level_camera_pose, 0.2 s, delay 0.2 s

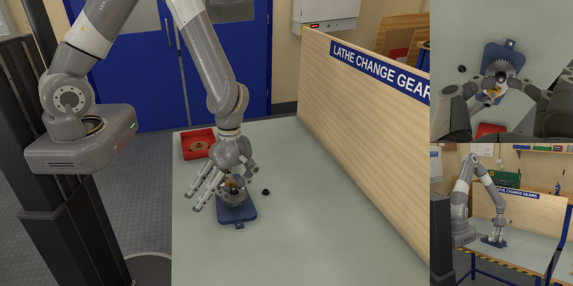R 7 538 641, 0 100 -1, -91 0 -42, 19, tips 0 -22 158, 30 123 159, 0 20 160, -30 124 158. Base. Camera 619, -4 51 86, 100 9 0
R502635410500600499409500458019t500500500i500500500m500500500r500500500 B500500500

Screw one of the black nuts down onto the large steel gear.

R502634410500600500481500402019i500503497r500502498
